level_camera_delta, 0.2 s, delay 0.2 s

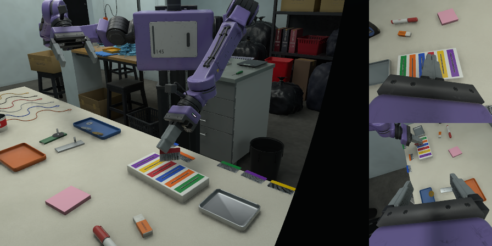R -345 183 965, 47 67 -57, -75 -3 -66, 94. L -64 373 714, -53 63 -57, -56 25 79, 0. Camera 461, -1 39 92, 100 2 0

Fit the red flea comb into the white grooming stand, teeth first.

R500500500500500500500 L484504480532477501501
